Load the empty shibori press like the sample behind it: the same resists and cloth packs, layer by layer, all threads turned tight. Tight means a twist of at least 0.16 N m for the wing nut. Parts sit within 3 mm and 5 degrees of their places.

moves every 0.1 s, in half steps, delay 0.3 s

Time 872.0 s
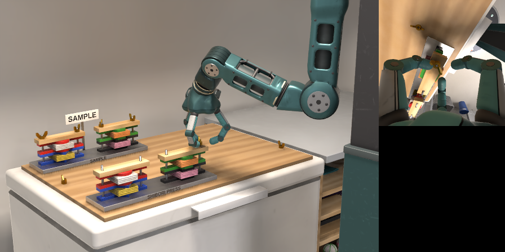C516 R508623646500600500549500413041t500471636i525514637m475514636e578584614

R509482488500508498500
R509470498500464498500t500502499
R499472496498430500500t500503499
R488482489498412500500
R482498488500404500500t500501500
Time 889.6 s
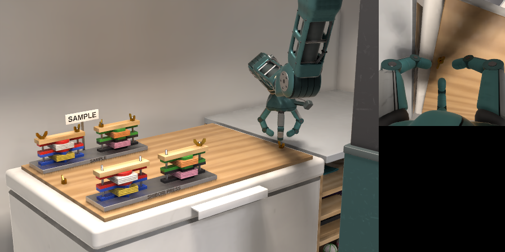C516 R570639712500600500408500462046t500468637i527515636m473516637e571579642

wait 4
R500502500t500504500i496498500m504497500
R500506498
R502510499i496498500m504497500
R502512499t500501499i499500499m501499499
R500512500t500504498i496497498m505497497
R500512500t500503500i499499501m501499500
R500510500t500501499i497498499m503498499
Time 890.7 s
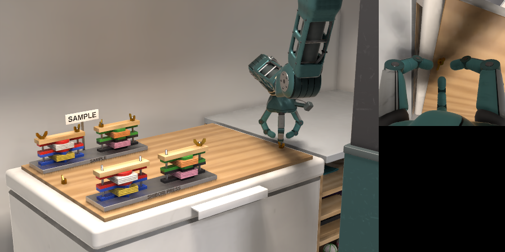C516 R570641712500600500408500462037t500472636i523513636m477513636e571579642

R500510500t500499501i501500501m499501501
R500512500t500500501m499501501
R500512500
R500512500
R500512500
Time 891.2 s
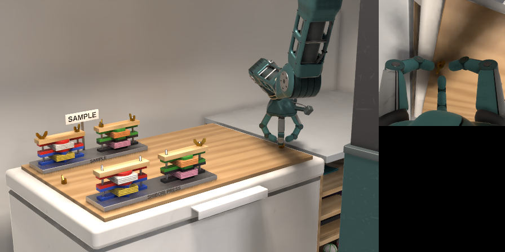C516 R570644712500600500408500462032t500474636i521512635m479512635e571579642

R500512500
hold
hold
R500500500
hold
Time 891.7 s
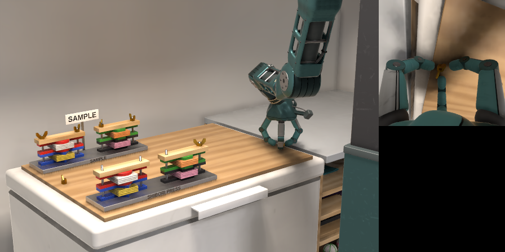C516 R570647712500600500408500462033t500475637i522513636m478512636e571579642

Rt500502500i499499500m501499500
Rt500505500i496498500m504498500
Rt500505500
Rt500504500i496498500m504498500
Rt500503500i496498500m504498500
Rt500503500i496498500m504498500
Rt500504500i496498500m504498500
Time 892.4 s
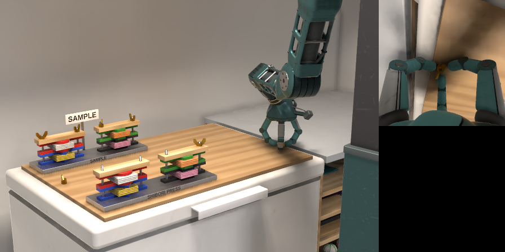C516 R570647712500600500408500462027t500479637i519511636m481511636e571579642

Rt500504500i496498500m504498500
Rt500504499i496498500m504498500
Rt500499500i496498500m504498500
Rt500501499i499499499m502499499
Rt500506496i493496495m507496494
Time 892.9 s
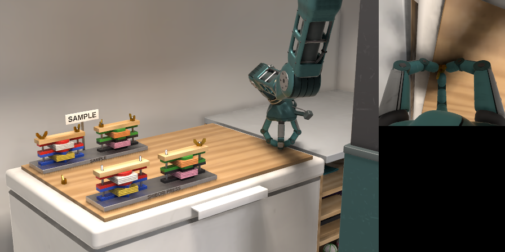C516 R570647712500600500408500462015t500484637i514508636m487508637e571579642

Rt500512492i488493490m512493489
Rt500513491i486492488m515492487
Rm513492489
hold
hold
